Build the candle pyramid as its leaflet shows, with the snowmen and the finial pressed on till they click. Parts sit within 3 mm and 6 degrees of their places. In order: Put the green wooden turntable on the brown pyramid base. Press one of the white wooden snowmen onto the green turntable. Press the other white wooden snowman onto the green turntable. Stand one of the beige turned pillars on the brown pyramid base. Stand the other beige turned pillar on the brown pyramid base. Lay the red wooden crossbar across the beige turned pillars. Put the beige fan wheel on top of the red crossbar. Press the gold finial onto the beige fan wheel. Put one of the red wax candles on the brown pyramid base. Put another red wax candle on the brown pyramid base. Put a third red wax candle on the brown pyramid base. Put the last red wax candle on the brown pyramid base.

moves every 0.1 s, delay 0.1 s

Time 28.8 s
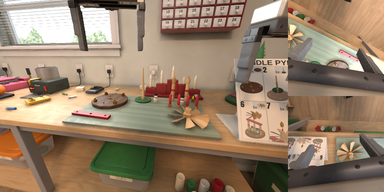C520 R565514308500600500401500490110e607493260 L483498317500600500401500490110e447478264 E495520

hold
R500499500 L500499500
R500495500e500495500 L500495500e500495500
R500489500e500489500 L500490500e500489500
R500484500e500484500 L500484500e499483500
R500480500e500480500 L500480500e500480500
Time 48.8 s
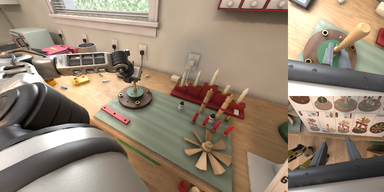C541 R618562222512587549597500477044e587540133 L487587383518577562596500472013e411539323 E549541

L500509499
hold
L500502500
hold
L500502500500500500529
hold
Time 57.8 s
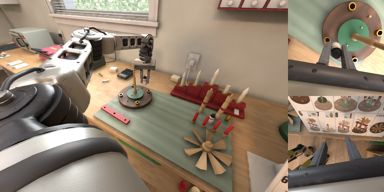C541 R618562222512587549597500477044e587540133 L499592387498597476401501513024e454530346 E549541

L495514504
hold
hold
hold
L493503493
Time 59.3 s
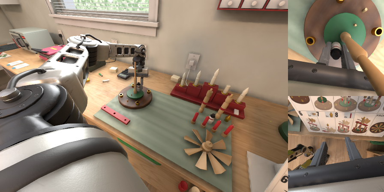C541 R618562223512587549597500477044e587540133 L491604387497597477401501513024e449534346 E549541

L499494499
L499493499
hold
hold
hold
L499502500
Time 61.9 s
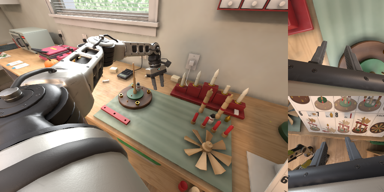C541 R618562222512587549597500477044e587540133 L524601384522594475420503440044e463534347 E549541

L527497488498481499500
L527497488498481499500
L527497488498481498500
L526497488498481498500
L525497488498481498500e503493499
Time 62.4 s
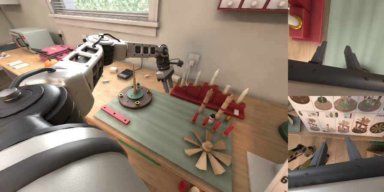C541 R618562223512587549597500477044e587540133 L539599378532593482445502416044e463533347 E549541

L524497486498481498500
L522497485499481498500
L520497483499481498500
L519497482499481498500
L518497481500481498500
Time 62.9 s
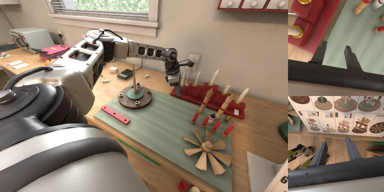C541 R618563223512587548597500477044e587540133 L551598370540591492477501403044e464530347 E549541

L517497480500481498500
L516497479500481497500
L515497478501481497500
L514497478501481497500e511486498
L513497478500481498500e515484497
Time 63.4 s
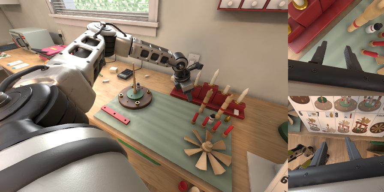C541 R618563222512587548597500477044e587540133 L559597359544589508512503401044e466525347 E549541

L513497478500481498500e518488497
L514497477501481498500
L513498477501480497500
L513498478500480497500
L513497478500481498500
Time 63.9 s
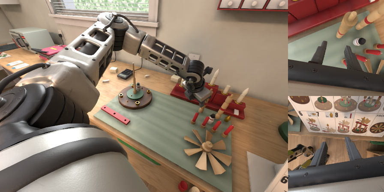C541 R618562223512587549597500477044e587540133 L566595347543587525545503411044e476519345 E549541

L513497477500481498500
L513497477501481497500
L512497478501481497500e532497488
L512497477501481498500e533496486
L512497478501481498500e532497485
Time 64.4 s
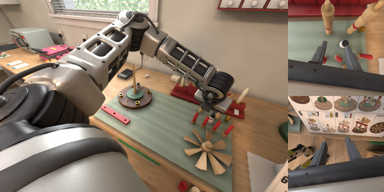C541 R618562222512587548597500477044e587540133 L573593335535585539573502431044e491518341 E549541

L511498480500483498500
L508499484500487498500
L504499491500493499500
R500500500
L500500500
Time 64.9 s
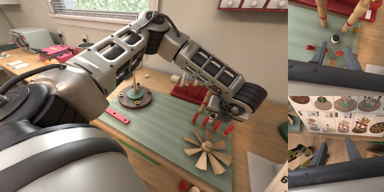C541 R618562223512587549597500477044e587540133 L577592327528584547586500450044e504518335 E549541

L500500500500500500500
hold
L501501501
L504510506
L507520511
L509526515
L510527516
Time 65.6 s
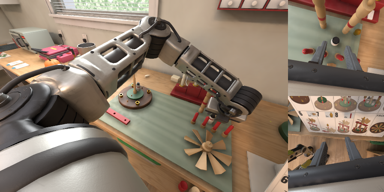C541 R618562222512587549597500477044e587540133 L579598330527584547587500450044e506521334 E549541

L508524514
L505518510
L503509505
hold
hold
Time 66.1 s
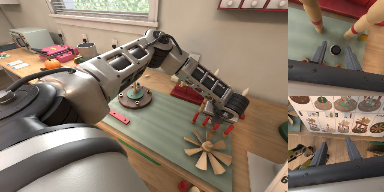C541 R618562222512587549597500477044e587540133 L583607336527584547587500450044e508528334 E549541

L500500500500500500460
L500500500500500500460
L500500500500500500462
hold
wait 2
L499485500
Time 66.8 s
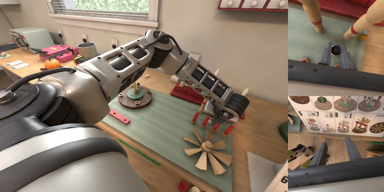C541 R618562222512587549597500477044e587540133 L583607336528584547586500450020e508528334 E549541

L496472501e492480503
L479472507
L460483513
L450490517
L448493517
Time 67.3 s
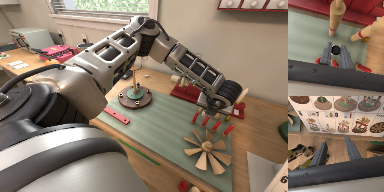C541 R618563222512587549597500477044e587540133 L571597339528584547586500450020e498521338 E549541

L447494516e448492514
L447495517e446493510
L447495517e441504508
L447495517e435513505
L447494517e431518499
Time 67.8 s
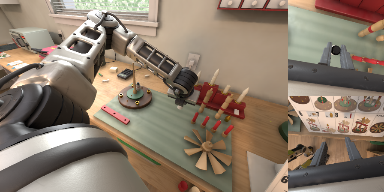C541 R618562223512587549597500477044e587540133 L543593348528584547586499450020e469518346 E549541

L447494517e432520491
L447494517
L447495518
L447495517
L447495517
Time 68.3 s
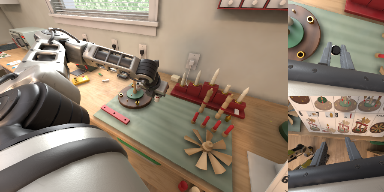C541 R618562222512587549597500477044e587540133 L515590357528584547586499449020e432528339 E549541

L447494517
L447494517
L447494517
L450497516
L464508511e482514468
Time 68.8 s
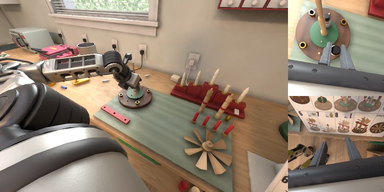C541 R618562222512587549597500477044e587540133 L487586365528584547586499450020e406543316 E549541

L480517507e492508483
L492514503
hold
L500500500
hold
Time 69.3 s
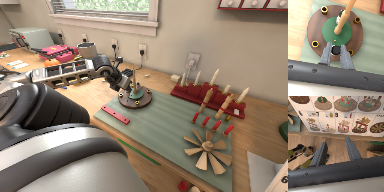C541 R618562222512587549597500477044e587540133 L479592368528584547586500450020e401547307 E549541

L501500502
L506501510
L510503517
L510505517
L507506512
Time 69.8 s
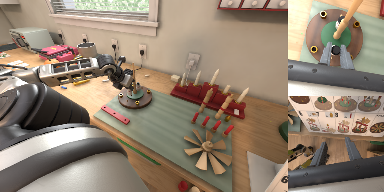C541 R618562222512587548597500477044e587540133 L482592373528584547586500450020e403545311 E549541

L503506506
L501506502
L500508500
L500510500
L500512500
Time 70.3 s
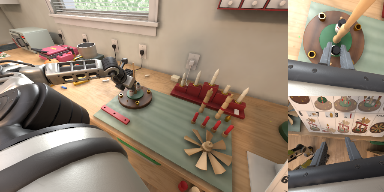C541 R618562222512587549597500477044e587540133 L483596375528584547586500450020e405544314 E549541

L500513500
L500509499
L500507500
L500501501
L500495501
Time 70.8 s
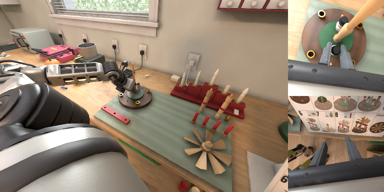C541 R618562223512587549597500477044e587540133 L483599375528583548586500450020e405543315 E549541

L501494501
hold
hold
hold
L500501500501499500500
L500503500501497500524
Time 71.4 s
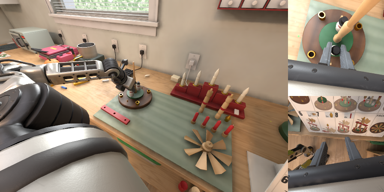C541 R618562222512587549597500477044e587540133 L483597375527584547587500450020e405543315 E549541

L500503500
hold
hold
L500499498500501500500
L499491490500505499500
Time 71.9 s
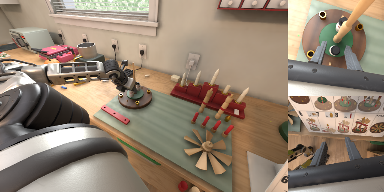C541 R618562222512587549597500477044e587540133 L483598375526584548588500452044e405543315 E549541

L498481481501509498500
L498472473503513498500
L502468469504516498497
L511471471503518497500
L522476475502518497500
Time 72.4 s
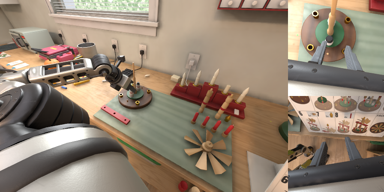C541 R618562223512587549597500477044e587540133 L483585363539580545576500434041e399546303 E549541

L536483480502518497500
L546489484502518496500
L551492487502518496500e520492535
L552492488502517496500
L552492488502517495500
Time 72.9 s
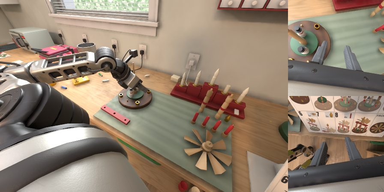C541 R618562222512587549597500477044e587540133 L502579354555576534553499415041e404543313 E549541

L552493487501518495500
L552493487502518496500
L552494488502517496500
L551498492501517495500
L549503497501518495500
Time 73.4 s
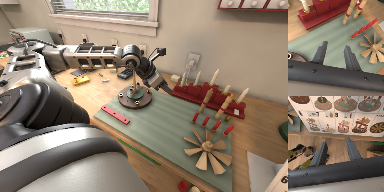C541 R618562222512587548597500477044e587540133 L530575348569571516523500403041e420533332 E549541

L547509503501518495500
L545514508500518495500e546492520
L544518513500517495500
L542519515500516496500
L536518513500514496500
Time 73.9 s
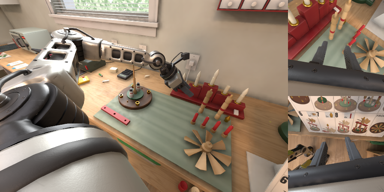C541 R618563222512587549597500477044e587540133 L555581350576565492490499400041e444529344 E549541

L528513509500511496500
L515508505500506498500
L504503502500502499500
hold
L499500501
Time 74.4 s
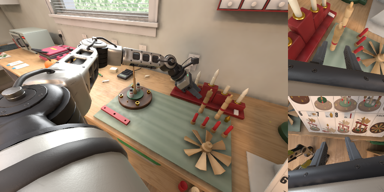C541 R618563222512587549597500477044e587540133 L567587353576561479474500403041e457536347 E549541

L502501501
L509507499
L517514495
L523519493
L525520493
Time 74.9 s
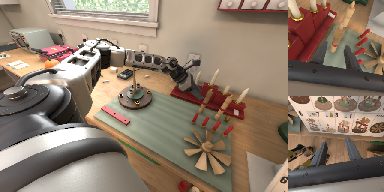C541 R618563222512587549597500477044e587540133 L571589353576561479474500403041e461537347 E549541

L521517494
L515513496
L508507498
hold
hold
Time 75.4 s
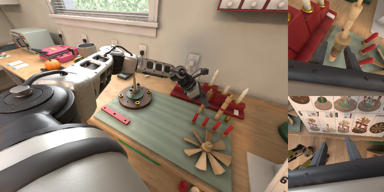C541 R618563222512587548597500477044e587540133 L580597350576561479474500403041e471542346 E549541

L500500500500500500460
hold
L500500500
hold
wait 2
L500487500
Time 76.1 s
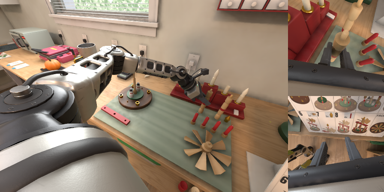C541 R618563222512587549597500477044e587540133 L580597350576561480474500403020e471542346 E549541

L500472500
L499460501
L497457503
Re500500499 L488463515e488482501
L477475529
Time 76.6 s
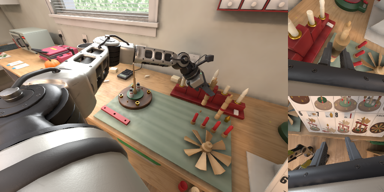C541 R618563222512587549597500477044e587540133 L579580351576561480474500403020e469534347 E549541

L470487538500500500500
L468494541
L468497542
L467498542
L464498539
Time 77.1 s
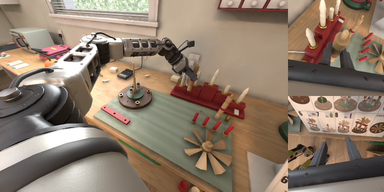C541 R618562222512587549597500477044e587540133 L563574372576561480474500403020e459533347 E549541

L460498534
L455497528
L451498521
Re500501500 L449498515e472497494
L448498512
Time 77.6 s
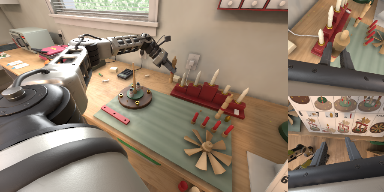C541 R618562222512587549597500477044e587540132 L540573387576561480474500403020e450535345 E549541

L448498511
L448499511
L448498511
L450498510
L457498509
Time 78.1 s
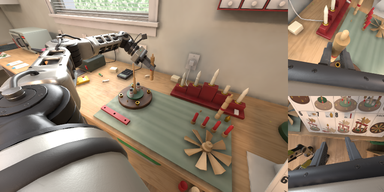C541 R618562222512587549597500477044e587540133 L512572393576561480474500403020e436534341 E549541

L467499507
L481499504
hold
hold
hold
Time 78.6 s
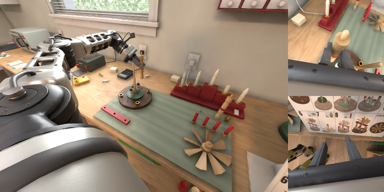C541 R618562222512587549597500477044e587540133 L500571395576561480474500403020e432534339 E549541

hold
L501514500
L501528500
L500534500
L500529501
L500521501
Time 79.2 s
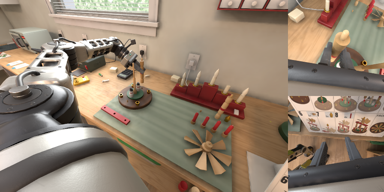C541 R618562222512587548597500477044e587540133 L500581395576561480474500403020e433536339 E549541

L500513500
L500509500
L500508500
L500511500
L500512500
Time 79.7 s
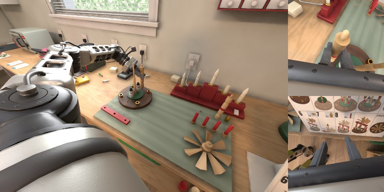C541 R618562222512587549597500477044e587540133 L500589395576561480474500403020e434539340 E549541

L500509500
hold
hold
L500501500500500500522
hold
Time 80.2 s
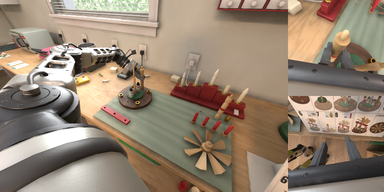C541 R618562223512587549597500477044e587540133 L500592395576561480474500403020e435540340 E549541

hold
hold
L500493500
L500479500
L501464500
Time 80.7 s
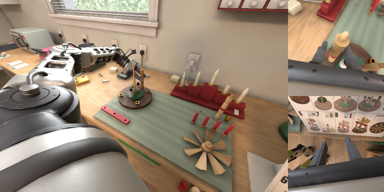C541 R618562222512587548597500477044e587540133 L500590395576561480474500403042e435539340 E549541

L501454499
L511458497501503501500
Re500500499 L527472493501506503500e514490507
L543488489501509504500e525492511
L549499488502510504500
